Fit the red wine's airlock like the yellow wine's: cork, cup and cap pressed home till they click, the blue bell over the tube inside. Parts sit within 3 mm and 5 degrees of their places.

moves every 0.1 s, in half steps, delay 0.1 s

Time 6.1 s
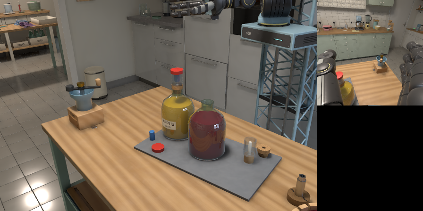C524 R522529550407507464464501593152t500408676i530590678m500590678r470590678e633422601

hold
R506508491500500498500t500503500i500497500m500497500r500497500
R516518478503500494500t500507500i500493500m500493500r500493500
R524530464506500489500t500510500i500490500m500490500r500490500
R530538454507500485500t500510500i500490500m500490500r500490500
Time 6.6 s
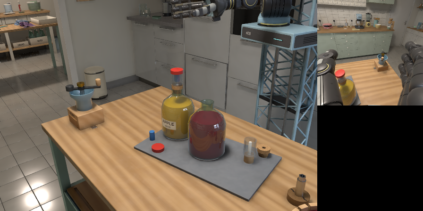C524 R524532545407512464464501593145t500414677i530583679m500583679r470583679e634422599

R533544447507500483500t500509499i500490499m500490499r500490499
R536546441507502481500t500508499i500490499m500490499r500490499
R539548440508502479500t500507500i500489500m500489500r500489500
R541550440510500477500t500506500i500489500m500489500r500489500
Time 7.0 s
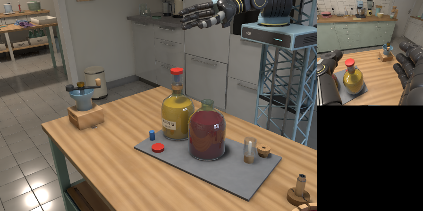C524 R532542533409526466465501594122t500424676i530570678m500570678r470570678e637424594

R538550442510500475500t500507500i500489500m500489500r500489500e520508477
R539548440510500475500t500508500i500489500m500489500r500489500
R539548440510500475500t500508499i500489500m500489500r500489500
R537550439511500473500t500509499i500488500m500488500r500488500
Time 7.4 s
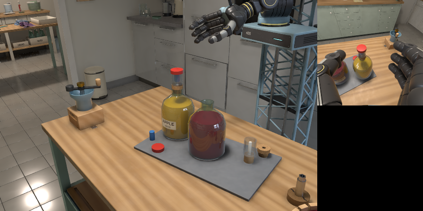C524 R540553520415543469466500594101t500432676i530557678m500557678r470557678e640426587

R537550439511500473500t500509500i500489500m500489500r500489500
R539550440511500473500t500510500i500495500m500495500r500495500
R538548442511500473500t500511500i500496500m500496500r500496500
R536546443511500473500t500511500
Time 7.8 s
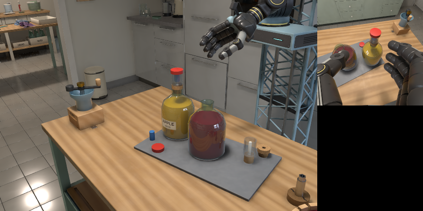C524 R549565507425560473466499594082t500443676i530548678m500548678r470548678e643430580

R534544445511500473500t500510500
R533546447510500475500t500501500i500497500m500497500r500497500
R534546445510500475500t500501500i500499500m500499500r500499500
R536548443511500473500t500503500
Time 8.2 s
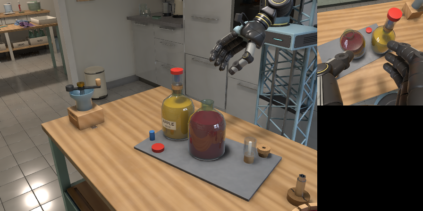C524 R556574495436574479466498594073t500449676i530545678m500545678r470545678e640435573

R536550441511500473500i500499500m500499500r500499500
R536552441509500473500t500501500i500501500m500501500r500501500
R538552442509500473500t500501500
R536550441509500473500t500501500i500501500m500501500r500501500e435542467
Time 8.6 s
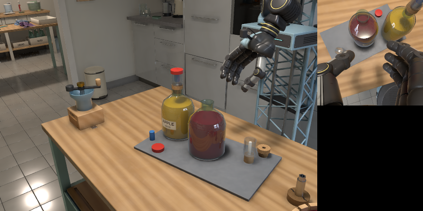C524 R564585482451586485467498594071t500452676i530545678m500545678r470545678e627442566

R536552441508498475500
R537552439508498477500
R536552441508500477500
R536550443508500479500
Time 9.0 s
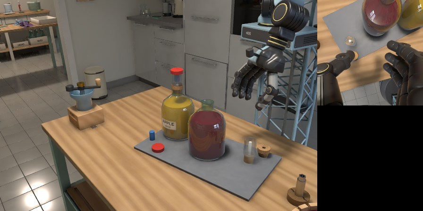C524 R572596469466593491466497594070t500452676i530546678m500546678r470546678e615453558

R536548443505500483500e449562463
R533544447504500487500e455560466
R526540454502500490500
R522532465
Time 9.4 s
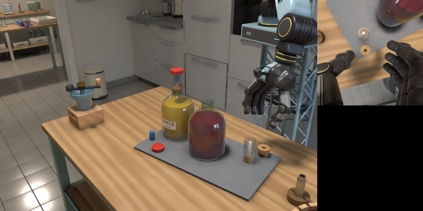C524 R579606458475597495466497594070t500452676i530546678m500546678r470546678e606466550

R518522475498500498500
R510510488
hold
hold
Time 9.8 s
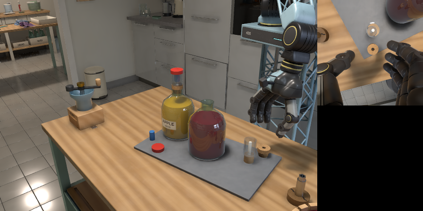C524 R582609454476597494466497594070t500452676i530546678m500546678r470546678e606469547

hold
hold
R496518513i500499500m500499500r500499500
R492538523t500504500i500496500m500496500r500496500
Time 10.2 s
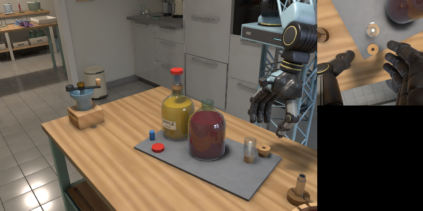C524 R581610455476597494466498594070t500452676i530546678m500546678r470546678e606469547

R493560519t500505500i500495500m500495500r500495500
R498570510t500506500i500494500m500494500r500494500e500536476
R501574504t500508500i500492500m500492500r500492500e505542470
R502566500t500510500i500490500m500490500r500490500e505540472
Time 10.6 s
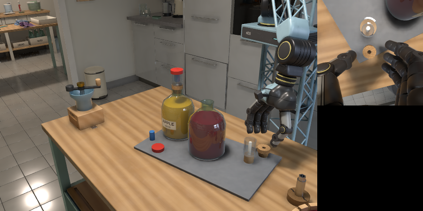C524 R581624458476597494466497594058t500458676i530539678m500539678r470539678e606476543

R500552500t500512500i500489500m500489500r500489500e501534480
R500536502t500502500i500499500m500499500r500499500e500524486
R500518502t500505499i500498500m500498500r500498500e501510494
Rt500503500i500498500m500498500r500498500
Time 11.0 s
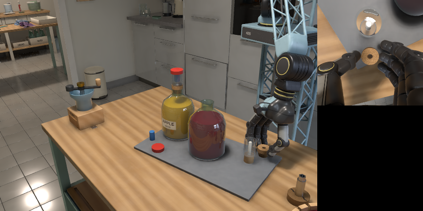C524 R581633458476597494466497594044t500465676i530533678m500533678r470533678e606481540

Rt500506500i500495500m500495500r500495500
Rt500501500i500499500m500499500r500499500
Rt500503499i500499499m500499499r500499499
Rm500498499
R500496502t500504499i500498500m500496499r500498500
